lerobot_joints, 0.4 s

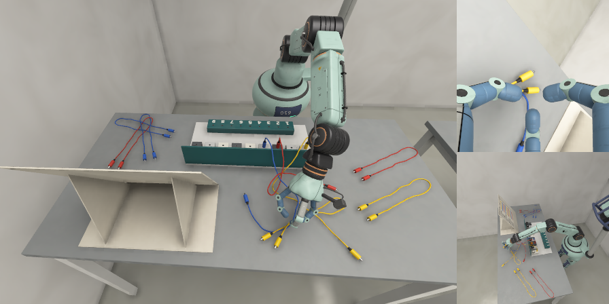R joints 12 47 64 -29 31 95, 724 -223 92, 47 -37 -80, -2 -91 41, 28, tips 0 -23 133, 19 11 133, -19 11 133. Torso joints 255. Base. Camera 968 -420 688, -67 6 -74, 11 99 -2
{"j1.pos": 11.8, "j2.pos": 46.8, "j3.pos": 63.8, "j4.pos": -28.7, "j5.pos": 30.5, "j6.pos": 95.2, "grip.pos": 19, "thumb_x.pos": 0.0, "thumb_y.pos": -22.5, "thumb_z.pos": 132.8, "index_x.pos": 18.8, "index_y.pos": 10.6, "index_z.pos": 132.6, "middle_x.pos": -18.6, "middle_y.pos": 10.5, "middle_z.pos": 132.8, "t1.pos": 255.0, "forward.pos": 0.0, "left.pos": 0.0, "turn_left.pos": 0.0}

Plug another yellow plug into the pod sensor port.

{"j1.pos": 12.2, "j2.pos": 49.0, "j3.pos": 65.2, "j4.pos": -32.9, "j5.pos": 27.8, "j6.pos": 113.0, "grip.pos": 19, "thumb_x.pos": 0.0, "thumb_y.pos": -21.5, "thumb_z.pos": 132.8, "index_x.pos": 18.8, "index_y.pos": 10.3, "index_z.pos": 133.0, "middle_x.pos": -18.6, "middle_y.pos": 11.0, "middle_z.pos": 133.1, "t1.pos": 255.0, "forward.pos": 0.0, "left.pos": 0.0, "turn_left.pos": 0.0}
